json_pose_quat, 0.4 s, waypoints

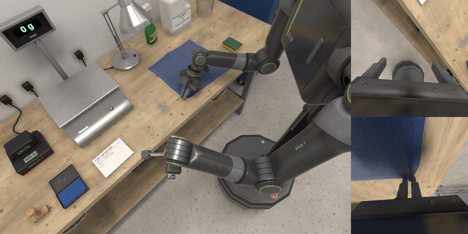R 483 -137 918, 36 35 -86, -71 71 -1, 7. L 521 211 1011, 18 -25 -95, -6 -97 24, 110. Camera 444 473 1743, 8 -51 -85, -100 -2 -8
{"right": {"position": [0.483, -0.137, 0.918], "rotation": [0.243, -0.370, 0.892, 0.096], "gripper": 0.007}, "left": {"position": [0.521, 0.211, 1.011], "rotation": [0.123, 0.988, -0.019, 0.091], "gripper": 0.110}}

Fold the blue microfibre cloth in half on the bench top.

{"right": {"position": [0.474, -0.144, 0.932], "rotation": [0.245, -0.384, 0.884, 0.109], "gripper": 0.008}, "left": {"rotation": [0.122, 0.988, -0.019, 0.091]}}
